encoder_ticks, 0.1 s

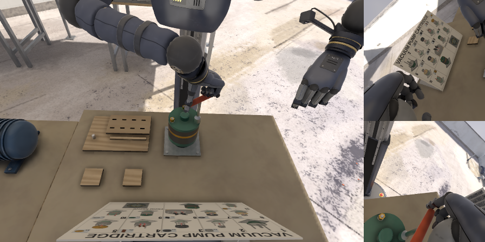R joints 82 2 -89 75 118 -79 -79, 408 118 1083, 0 0 -100, -85 53 0, 71, tips 15 -12 123, 16 104 124, 7 43 69, -10 41 60, -22 40 54. L joints 40 102 -45 126 93 -44 3, 418 370 1150, 1 0 -100, -91 42 -1, 15, tips 17 -26 106, 17 -68 108, 7 -44 74, -10 -40 66, -21 -39 59. Torso joints 838. Base. Camera 865 143 1490, -65 -11 -75, -23 97 6
2977,2068,1031,2903,3390,1144,1151,71,15,-12,123,16,104,124,7,43,69,-10,41,60,-22,40,54,2502,3207,1538,3476,3108,1550,2083,15,17,-26,106,17,-68,108,7,-44,74,-10,-40,66,-21,-39,59,838,0,0,2048

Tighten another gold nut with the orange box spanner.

2978,2021,1032,2838,3400,1053,1024,71,15,-12,123,16,105,124,7,43,74,-10,41,64,-21,39,58,2502,3207,1539,3477,3108,1549,2084,15,17,-26,107,17,-68,108,7,-44,74,-10,-40,66,-21,-39,59,838,0,0,2048
